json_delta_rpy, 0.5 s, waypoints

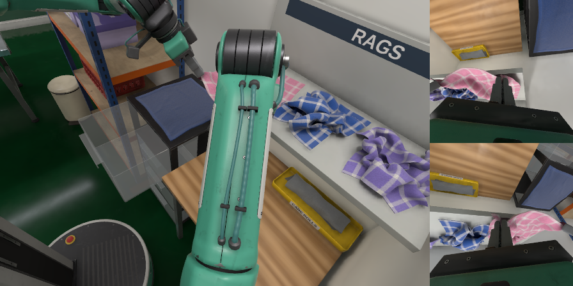R 630 -49 1255, 38 38 -84, -71 71 0, 2. L 566 129 1253, 57 -5 -82, 8 100 0, 2. Base. Camera 400 -368 1575, 29 59 -76, 94 -34 9

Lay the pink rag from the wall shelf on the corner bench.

{"right": {"position": {"x": -127.3, "y": -61.7, "z": -114.1}, "rotation": {"roll": -9.2, "pitch": 9.0, "yaw": -0.7}, "grip": 0.03}, "left": {"position": {"x": -129.0, "y": -48.8, "z": -113.2}, "rotation": {"roll": 1.4, "pitch": 15.1, "yaw": 0.3}, "grip": 0.03}, "base": {"forward": 0.1, "left": 0.0, "turn_left": 0.0}}
